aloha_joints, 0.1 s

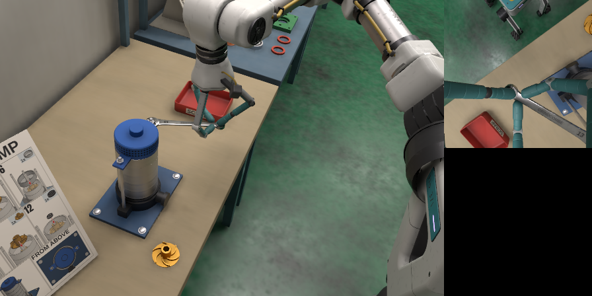R joints 120 56 -102 126 110 -94 48, 465 -225 941, -13 -5 -99, 93 35 -14, 10, tips 0 -10 166, 10 6 166, -11 6 166. Torso joints 264. Base. Camera 328 430 1573, 12 -69 -71, -95 -29 12
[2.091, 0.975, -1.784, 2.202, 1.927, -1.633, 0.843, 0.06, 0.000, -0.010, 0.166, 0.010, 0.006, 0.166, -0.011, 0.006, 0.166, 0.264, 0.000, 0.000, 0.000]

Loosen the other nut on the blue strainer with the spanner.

[2.100, 0.996, -1.800, 2.171, 1.889, -1.670, 0.574, 0.00, 0.000, -0.006, 0.164, -0.001, 0.003, 0.160, 0.001, 0.002, 0.160, 0.262, 0.000, 0.000, 0.000]
